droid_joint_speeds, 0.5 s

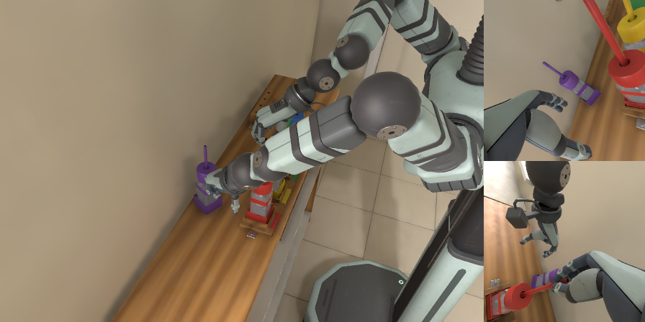R joints 134 -15 74 88 55 -2 -10, 440 191 276, 9 0 -100, 86 50 7, 0, tips 13 34 104, 20 45 105, 5 47 105, -8 35 51. L joints 149 33 -9 112 -9 -9 -57, 502 304 171, 1 0 -100, -87 49 -1, 70, tips 13 2 105, 20 -81 106, 5 -81 106, -8 -34 55. Torso joints 787. Base. Camera 245 875 875, 26 -69 -68, -93 -37 2

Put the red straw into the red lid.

[-0.16, -0.07, -0.13, 0.07, -0.09, 0.20, 0.08, 1.00, 0.000, 0.000, 0.000, 0.000, 0.000, 0.000, 0.000, 0.000, 0.000, 0.000, 0.000, 0.000, 0.00, 0.00, 0.00, 0.00, 0.00, 0.00, 0.00, 0.13, 0.000, 0.000, 0.000, 0.000, 0.000, 0.000, 0.000, 0.000, 0.000, 0.000, 0.000, 0.000, 0.000, 0.000, 0.000, 0.000]
